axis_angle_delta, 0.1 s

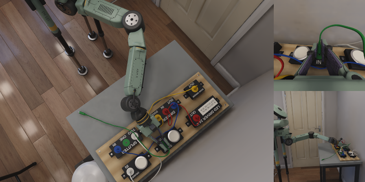R 1051 -54 71, 91 9 -41, 9 -100 -1, 11. Base. Camera 983 -157 1011, -21 16 -96, 60 80 0

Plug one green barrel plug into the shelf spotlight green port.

position: 0.0 -0.1 -0.5; rotation: -0.56 0.46 -0.69 0.2; gripper: 0.0
base: 0.0 0.0 0.0
